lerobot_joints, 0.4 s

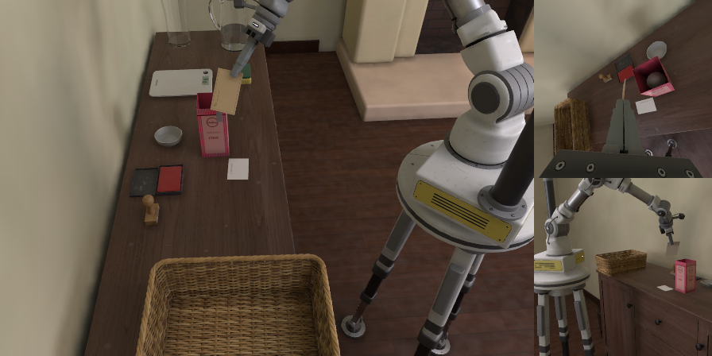R joints 21 46 34 86 22 45 154, 608 167 1083, 14 63 -76, 29 -76 -58, 0. Torso joints 380. Camera -111 884 1686, 46 -55 -70, -76 -65 0
{"j1.pos": 20.6, "j2.pos": 45.8, "j3.pos": 34.1, "j4.pos": 85.6, "j5.pos": 21.7, "j6.pos": 44.9, "j7.pos": 153.7, "grip.pos": 0, "t1.pos": 380.1}

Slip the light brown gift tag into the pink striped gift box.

{"j1.pos": 8.8, "j2.pos": 50.0, "j3.pos": 25.0, "j4.pos": 65.8, "j5.pos": 10.7, "j6.pos": 54.4, "j7.pos": 161.0, "grip.pos": 1, "t1.pos": 379.5}
